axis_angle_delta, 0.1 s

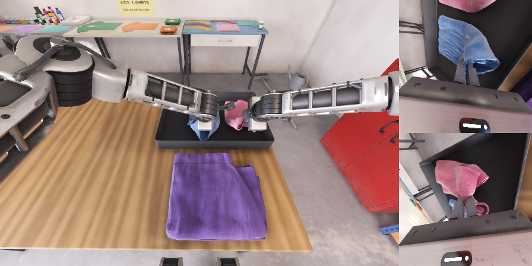R 571 -198 103, 62 -1 -79, -79 0 -62, 7. L 567 -18 105, 62 0 -79, -79 0 -62, 5. Base. Head 0 48. Camera 119 0 518, 67 0 -74, 0 -100 0

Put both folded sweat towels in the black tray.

right position: -0.5 0.1 -1.0; rotation: 0.00 1.00 0.01 2.1; gripper: 0.5
left position: -0.6 0.0 -1.1; rotation: 0.04 1.00 0.01 2.3; gripper: 0.0
